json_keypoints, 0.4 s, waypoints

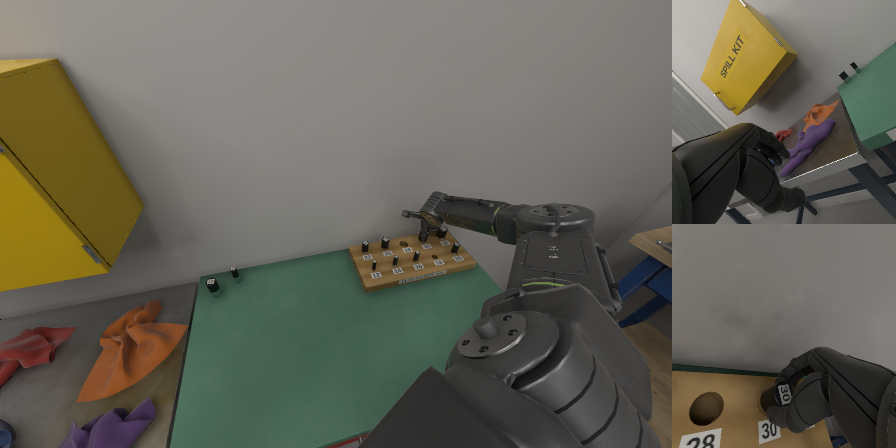R 417 -697 880, -2 -1 -100, 45 -89 0, 23, tips 13 21 104, 20 57 105, 5 57 106, -8 36 47, -18 35 43. L 265 258 900, 50 0 -87, -87 0 -50, 39, tips 13 -14 105, 18 -66 105, 3 -65 105, -11 -65 102, -23 -67 92. Base. Head -40 40. Camera 117 -57 1462, 59 -49 -64, -64 -77 0
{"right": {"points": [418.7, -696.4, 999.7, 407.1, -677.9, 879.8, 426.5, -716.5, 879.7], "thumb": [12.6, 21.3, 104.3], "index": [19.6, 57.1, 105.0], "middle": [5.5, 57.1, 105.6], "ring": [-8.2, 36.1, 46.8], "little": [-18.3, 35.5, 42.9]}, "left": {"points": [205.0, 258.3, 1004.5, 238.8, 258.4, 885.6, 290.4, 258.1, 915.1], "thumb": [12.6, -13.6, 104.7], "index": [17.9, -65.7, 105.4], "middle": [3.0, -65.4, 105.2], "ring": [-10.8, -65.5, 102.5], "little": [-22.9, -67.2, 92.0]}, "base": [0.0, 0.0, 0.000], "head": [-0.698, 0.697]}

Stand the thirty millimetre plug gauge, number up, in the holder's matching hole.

{"right": {"points": [418.4, -696.3, 999.8, 406.4, -676.9, 879.8, 426.8, -717.5, 879.8], "thumb": [12.6, 19.8, 104.4], "index": [19.5, 58.9, 105.1], "middle": [5.5, 59.0, 105.9], "ring": [-8.4, 35.4, 47.3], "little": [-18.0, 35.5, 43.0]}, "left": {"points": [204.7, 258.6, 1004.5, 238.7, 258.5, 885.6, 290.1, 258.3, 915.1], "thumb": [12.7, -13.3, 104.7], "index": [17.9, -65.8, 105.4], "middle": [3.1, -65.7, 105.1], "little": [-22.9, -67.3, 92.0]}, "base": [0.0, 0.1, 0.000]}
